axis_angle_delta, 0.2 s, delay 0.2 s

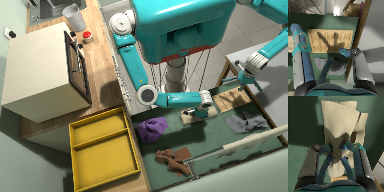R 356 15 776, 0 1 -100, -72 69 0, 24, tips 0 -18 122, 21 0 121, 0 19 121, -19 0 120. L 297 269 880, 0 1 -100, -77 63 0, 24, tips 0 19 123, 93 0 112, 0 -19 123, -96 0 109. Base. Camera 670 -264 1773, -48 0 -88, 25 96 -14

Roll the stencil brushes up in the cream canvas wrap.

right position: 0.0 -0.1 -0.4; rotation: -0.71 0.66 -0.24 0.1; gripper: 11.8; thumb: 0.0 -4.7 0.0; index: 4.8 0.0 0.0; middle: 0.0 4.6 0.1; ring: -4.5 0.0 0.2
left position: 0.0 0.0 0.0; gripper: 2.5; thumb: 0.0 0.1 0.0; index: 0.3 0.0 -0.3; middle: 0.0 0.0 0.0; ring: 0.0 0.0 0.0
base: 0.0 0.0 0.0
